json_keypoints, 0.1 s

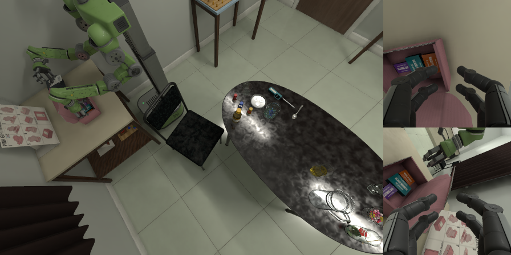R 573 -157 268, 20 94 -26, 39 17 90, 33, tips 18 -25 146, 18 24 146, -18 24 147, -18 -24 146. L 510 140 139, 12 -14 -98, 22 97 -12, 33, tips 19 24 147, 18 -24 146, -18 -24 147, -18 24 147. Base. Camera 97 1104 1092, -12 -34 -93, -78 61 -13
{"right": {"points": [548.7, -270.5, 299.0, 562.8, -161.7, 243.8, 583.6, -153.0, 291.3], "thumb": [18.4, -24.5, 146.2], "index": [18.4, 24.1, 146.4], "middle": [-18.4, 24.0, 146.7], "ring": [-18.4, -24.3, 146.4]}, "left": {"points": [496.2, 157.1, 256.6, 515.8, 165.2, 135.6, 504.2, 114.3, 141.7], "thumb": [18.6, 24.3, 146.7], "index": [18.4, -24.3, 146.4], "middle": [-18.4, -24.2, 146.6], "ring": [-18.4, 24.5, 146.6]}, "base": [0.0, 0.0, 0.000]}

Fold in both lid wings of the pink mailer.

{"right": {"points": [559.0, -283.5, 300.8, 575.1, -178.3, 239.4, 585.8, -164.2, 288.8], "thumb": [18.4, -24.6, 146.2], "index": [18.4, 24.2, 146.3], "middle": [-18.4, 24.2, 146.3], "ring": [-18.4, -24.5, 146.4]}, "left": {"points": [499.8, 191.7, 273.3, 525.5, 184.7, 153.4, 505.0, 137.5, 163.2], "thumb": [18.6, 24.4, 146.7], "index": [18.4, -24.5, 146.3], "middle": [-18.4, -24.4, 146.5], "ring": [-18.4, 24.6, 146.6]}, "base": [0.2, 0.0, 0.000]}
